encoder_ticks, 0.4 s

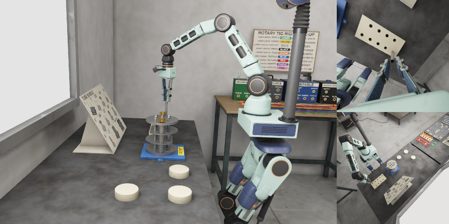R joints 29 29 2 91 -1 60 -71, 499 -240 1041, 0 0 -100, 71 -71 0, 22. Torso joints 395. Base. Camera 476 1469 1360, 1 -97 -23, -100 -1 4
2379,2383,2076,3080,2035,2729,1237,22,395,0,0,2048

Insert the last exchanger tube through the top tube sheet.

2379,2389,2076,3087,2034,2715,1237,22,395,0,0,2048
